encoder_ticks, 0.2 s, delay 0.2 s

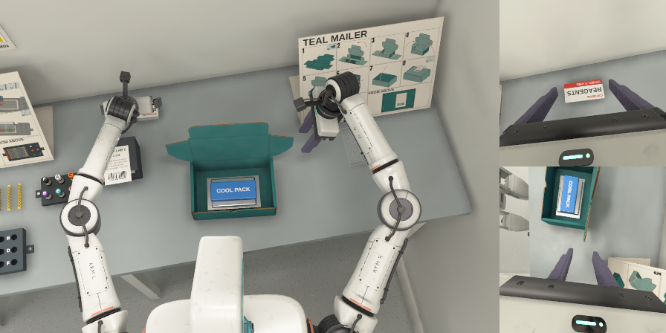R joints 112 32 -102 55 -61 97 -65, 575 -231 178, -3 23 -97, 100 1 -3, 49. L joints 96 20 -103 40 -93 57 28, 777 257 69, 54 3 -84, 7 -100 0, 128. Torso joints 296. Base. Camera -2 -46 1427, 38 -2 -93, -6 -100 0
3324,2409,888,2677,1349,3149,1306,49,3139,2274,876,2502,995,2699,2362,128,296,0,0,2048

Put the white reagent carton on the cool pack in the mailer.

3323,2409,888,2678,1349,3149,1306,43,3130,2268,877,2490,996,2692,2356,128,295,0,0,2048
